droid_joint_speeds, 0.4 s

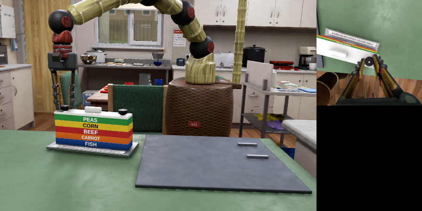R joints 33 45 18 53 1 63 126, 682 -414 158, 0 1 -100, 35 -94 -1, 28. Torso joints 257. Base. Camera 1574 144 363, -95 -23 -20, -24 97 3

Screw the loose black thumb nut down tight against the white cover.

[-0.01, -0.02, 0.02, -0.01, -0.02, 0.00, 0.02, 0.66, 0.000, 0.000, 0.000, 0.000]
